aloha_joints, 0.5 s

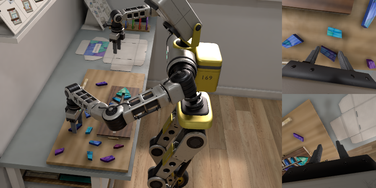R joints 102 80 -105 106 92 -87 -137, 389 -402 169, 0 0 -100, -29 -96 0, 45. L joints 68 25 -79 73 -110 85 36, 519 141 40, 0 1 -100, 18 98 1, 61. Torso joints 429. Base. Camera 180 1257 1097, 3 -80 -60, -100 -6 3
[1.182, 0.445, -1.380, 1.267, -1.912, 1.492, 0.623, 0.55, 1.784, 1.388, -1.826, 1.850, 1.597, -1.516, -2.392, 0.41, 0.429, 0.000, 0.000, 0.000]

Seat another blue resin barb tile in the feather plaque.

[1.177, 0.451, -1.379, 1.275, -1.913, 1.480, 0.616, 0.47, 1.784, 1.388, -1.826, 1.851, 1.597, -1.516, -2.392, 0.41, 0.429, 0.000, 0.000, 0.000]
